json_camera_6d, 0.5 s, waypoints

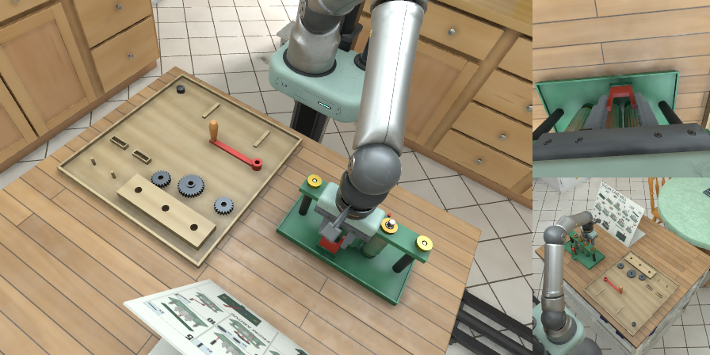R 138 116 713, -11 58 81, -84 -49 24, 39. Base. Camera 718, 10 -58 -81
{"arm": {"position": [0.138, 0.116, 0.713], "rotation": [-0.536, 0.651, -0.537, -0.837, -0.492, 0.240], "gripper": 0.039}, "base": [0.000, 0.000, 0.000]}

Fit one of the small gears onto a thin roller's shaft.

{"arm": {"position": [0.138, 0.108, 0.703], "rotation": [-0.536, 0.651, -0.538, -0.837, -0.491, 0.240], "gripper": 0.053}, "base": [0.000, 0.000, 0.000]}
